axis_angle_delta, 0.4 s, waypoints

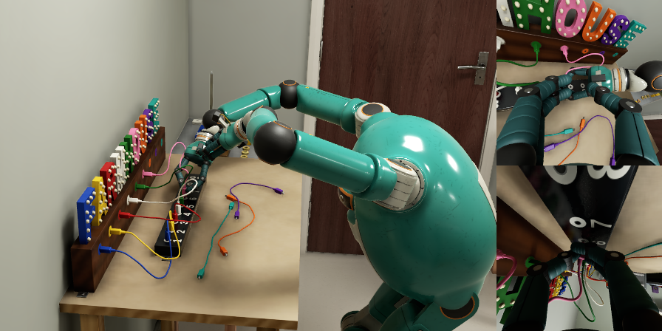R 631 -68 910, 26 70 -67, -96 13 -24, 0, tips 0 -6 144, 12 -4 141, -12 13 148. L 566 -49 1047, 71 -44 -55, -28 -89 35, 22, tips 0 20 145, 12 -19 147, -12 -19 147. Base. Camera 307 1719 1744, 7 -92 -39, -100 -9 3

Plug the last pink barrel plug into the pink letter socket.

right position: 0.0 0.0 -1.2; rotation: -0.76 0.64 0.12 0.6; thumb: 0.0 2.7 -1.8; index: 0.0 -1.1 -0.7; middle: 0.0 -3.1 -1.6
left position: 0.1 0.0 0.0; gripper: 2.3; thumb: 0.0 0.0 0.0; index: 0.0 0.0 0.0; middle: 0.0 0.0 0.0
base: 0.0 0.0 0.0
